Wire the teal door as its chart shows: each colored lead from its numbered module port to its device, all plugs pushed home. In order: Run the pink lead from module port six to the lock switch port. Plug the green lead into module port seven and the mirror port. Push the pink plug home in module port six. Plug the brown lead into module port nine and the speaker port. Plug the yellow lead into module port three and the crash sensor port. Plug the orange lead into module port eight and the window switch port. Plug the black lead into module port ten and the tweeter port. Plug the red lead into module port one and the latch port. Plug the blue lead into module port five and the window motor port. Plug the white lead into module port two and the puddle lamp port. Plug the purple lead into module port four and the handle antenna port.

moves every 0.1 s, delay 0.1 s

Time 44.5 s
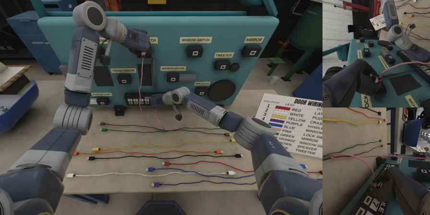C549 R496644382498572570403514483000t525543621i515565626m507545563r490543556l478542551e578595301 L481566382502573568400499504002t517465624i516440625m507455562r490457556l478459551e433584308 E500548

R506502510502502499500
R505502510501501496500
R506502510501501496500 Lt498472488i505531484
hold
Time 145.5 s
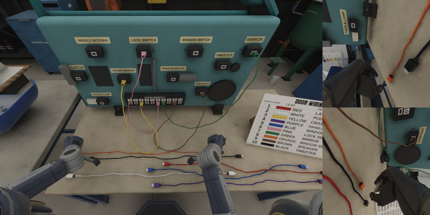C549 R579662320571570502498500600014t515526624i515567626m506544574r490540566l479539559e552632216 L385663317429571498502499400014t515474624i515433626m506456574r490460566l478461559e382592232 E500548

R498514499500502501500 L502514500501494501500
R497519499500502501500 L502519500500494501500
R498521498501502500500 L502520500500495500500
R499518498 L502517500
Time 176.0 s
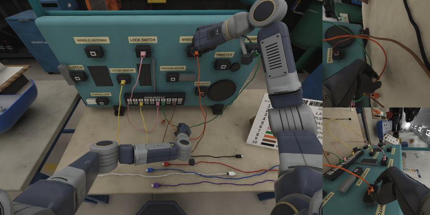C549 R539561376499570571400503495012t515528624i515566626m506543574r490540566l479539559e593576299 L524668346455571555423500437000t515461625i517446626m506456574r490460566l478461560e451613289 E500548

Lt500498499i501504499
Lt500492497i501510497m500500498r500500499l501500498
Lt501486494i502517493m500500497r500500497
Lt502483493i503518492m500500497l501500497
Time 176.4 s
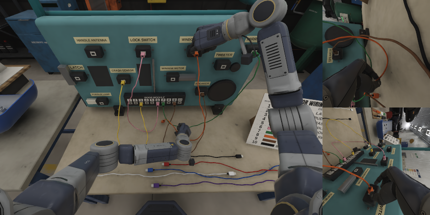C549 R539561376499570571400503495012t515528624i515566626m506543574r490540566l479539559e593576299 L524668346455571555423500437000t515459624i517450625m506456573r490460564l479461559e451613289 E500548

Lm500500497r500500497
Lm500500497r500500497l501500497
Lm500500497
Lm500500497r500500497l500500498
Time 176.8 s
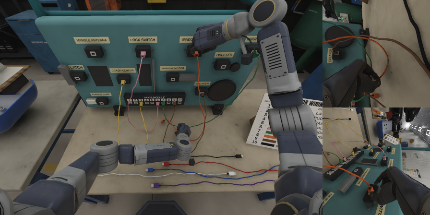C549 R539561376499570571400503495012t515528624i515566626m506543574r490540566l479539559e593576299 L524668346455571555423500437000t515459624i517450625m506456569r491460561l480461555e451613289 E500548

Lm500500497l500500498
Lm500500497r499499497l500500498
Lm500500497l500499498
Lm500500497
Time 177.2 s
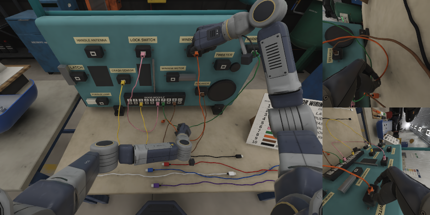C549 R539561376499570571400503495012t515528624i515566626m506543574r490540566l479539559e593576299 L524668346455571555423500437000t515459624i517450625m507456565r490459558l479461553e451613289 E500548

L500496498m500499498r500499499l500499499
L501491497l500499499
L501485495r500499499
L502481493r500499499l500499499
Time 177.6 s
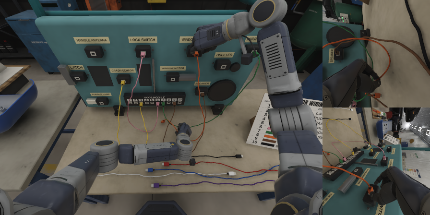C549 R539561376499570571400503495012t515528624i515566626m506543574r490540566l479539559e593576299 L525665345456571555423500437000t515459624i517450625m507455563r490458557l478459552e451613289 E500548

L503478492r500499499
L503477491e501494506
L503477490499500500500e501493506
L503476490499500499500e501494505
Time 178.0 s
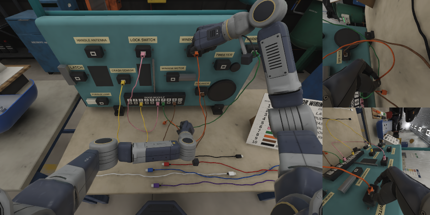C549 R539561376499570571400503495012t515528624i515566626m506543574r490540566l479539559e593576299 L527655342456571554423500437000t515459624i517450625m507455563r490457556l478458551e451611291 E500548

L504477489498500498500
L503477488497500498500
L503477487497500498500
L503478487497500497500
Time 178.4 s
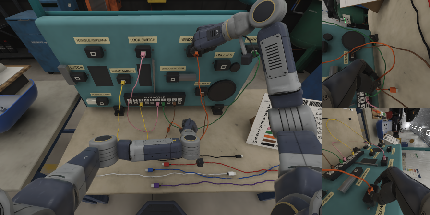C549 R539562376499570571400503495012t515528624i515566626m506543574r490540566l479539559e593576299 L529646337458575552422500437000t515459624i517450625m507455563r490457556l478458551e451610292 E500548

L505481484496500496500
L506484481495499496500
L508488478494498495500
L509490476493498494500
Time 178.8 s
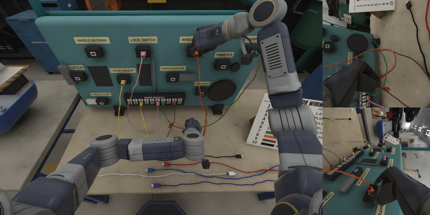C549 R539562376499570571400503495012t515528624i515566626m506543574r490540566l479539559e593576299 L532639329463581546423501436000t515459624i517450625m507455563r490457556l478458551e453610292 E500548

L509492475493499494500e508500499
L508494477493499495500
L506495483495499496500
L504497488497499498500
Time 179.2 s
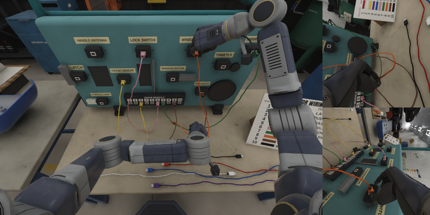C549 R539562376499570571400503495012t515528624i515566626m506543574r490540566l479539559e593576299 L536637320469587537424500435000t515459624i517450625m507455563r490457556l478458551e456610292 E500548

L502498494498499499500
hold
L499499499
hold
